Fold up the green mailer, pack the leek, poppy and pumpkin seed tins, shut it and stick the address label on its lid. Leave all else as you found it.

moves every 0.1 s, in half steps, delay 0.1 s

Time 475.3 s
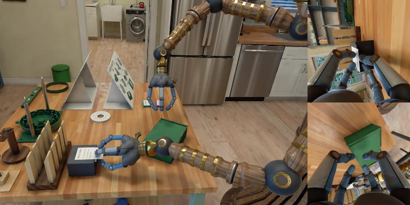C528 R518647510506590456495456410039t500471679i530500679m500530679r470500679e586521585 L452668441406531515533568566016t500509679i526500679m500473679r473500679e609632380

Lt500496497i492500497m500507497r508500497
Lt500498500i495500500m500504500r505500500
Lr504500501
Li503500502m500501502r502500502
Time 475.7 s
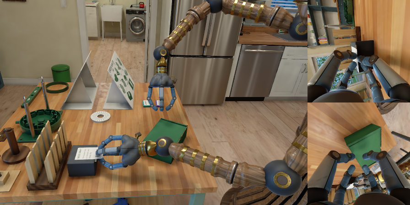C528 R518647510506590456495456410039t500471679i530500679m500530679r470500679e586521585 L452668441406531515533568566009t500506678i521500678m500477678r478500678e609632380

L500498500i503500500m500503501r505500500
Lm500504500r506500499
Lm500505500r506500500
Lm500501500r505500500
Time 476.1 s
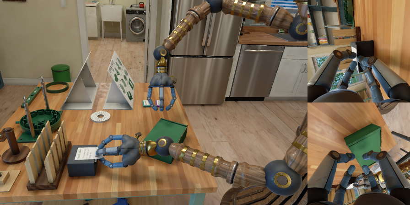C528 R518647510506590456495456410039t500471679i530500679m500530679r470500679e586521585 L452668441406531515533568566006t500505678i524500679m500479679r483500679e609632380

Lr506500499
Lr507500499
Lr508500498
Lr508500498
Lt500499500i499500500m499503499r506500497
